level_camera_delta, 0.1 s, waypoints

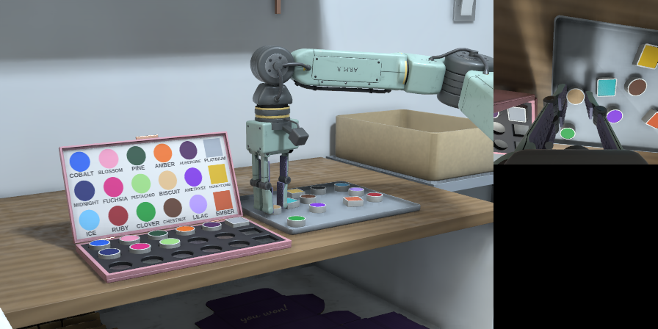R 45 316 1213, 0 100 0, 80 0 60, 30. Base. Camera 345, 0 20 98, 100 1 0

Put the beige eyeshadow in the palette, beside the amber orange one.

R500490500500500500497 B500500500
